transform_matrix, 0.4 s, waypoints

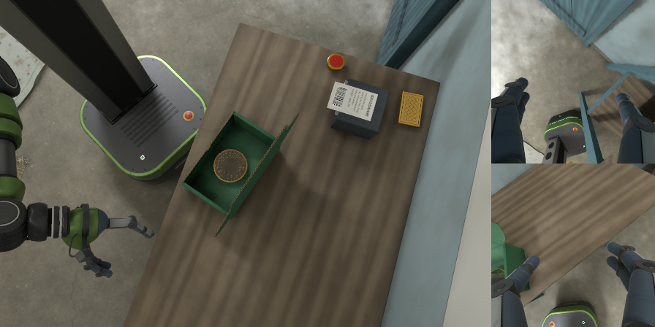R 545 -253 147, 64 5 -76, -9 -99 -14, 102, tips 0 -60 145, 12 59 147, -12 59 147. L 405 768 74, 4 10 -99, 88 -48 -1, 126, tips 0 75 145, 12 -74 147, -12 -74 146. Base. Camera 710 -44 929, -15 14 -98, 70 71 -1
right matrix: 0.760 -0.087 0.644 0.545 -0.156 -0.986 0.051 -0.253 0.631 -0.139 -0.764 0.147; gripper: 0.102; thumb: 0.000 -0.060 0.145; index: 0.012 0.059 0.147; middle: -0.012 0.059 0.147
left matrix: 0.478 0.877 0.039 0.405 0.872 -0.480 0.102 0.768 0.108 -0.015 -0.994 0.074; gripper: 0.126; thumb: 0.000 0.075 0.145; index: 0.012 -0.074 0.147; middle: -0.012 -0.074 0.146
base: 0.000 0.000 0.000

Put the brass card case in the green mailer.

right matrix: 0.761 -0.086 0.643 0.545 -0.155 -0.987 0.051 -0.253 0.630 -0.139 -0.764 0.147
left matrix: 0.484 0.874 0.046 0.406 0.867 -0.486 0.109 0.768 0.117 -0.013 -0.993 0.074; index: 0.012 -0.074 0.146
base: 0.014 0.013 -0.150
